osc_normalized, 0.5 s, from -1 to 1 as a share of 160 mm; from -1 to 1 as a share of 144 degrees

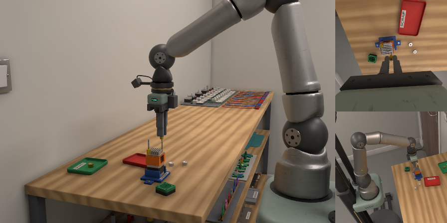R 443 40 142, 1 0 -100, -1 -100 0, 11. Camera 59 998 414, 35 -92 -20, -93 -36 0

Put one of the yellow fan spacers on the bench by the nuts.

[-0.089, -0.168, -0.016, -0.001, 0.002, 0.082, 1.00]
